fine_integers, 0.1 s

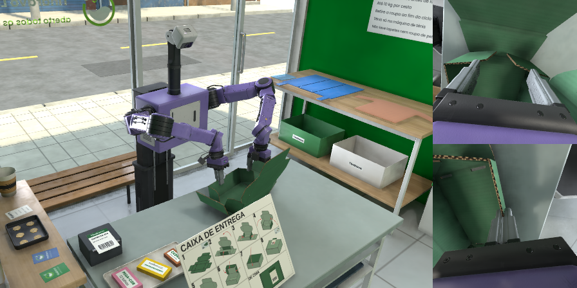R 390 -29 64, 23 1 -97, -97 -3 -23, 3. L 488 127 95, 1 0 -100, 100 2 1, 87. Base. Camera 1352 -1213 1001, -58 69 -44, 75 66 5
39045,-2908,6426,-21254,20632,-2443,256,48806,12713,9539,21931,22370,184,8651,0,0,0

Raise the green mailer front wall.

39179,-2969,5810,-21038,21151,-2227,3956,48965,12749,8894,22058,22434,-72,8665,4,0,0
